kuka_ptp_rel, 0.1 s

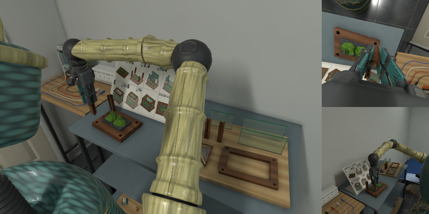R joints 117 -1 84 88 -62 -84 -76, 594 305 161, 0 0 -100, 30 95 0, 19. Torso joints 458. Camera -18 -289 660, 75 30 -59, 34 -94 -5

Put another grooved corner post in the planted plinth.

PTP_REL {A1 -0.26, A2 -0.02, A3 -0.45, A4 0.36, A5 -0.24, A6 0.58, A7 0.15}
GRIP(0.3)
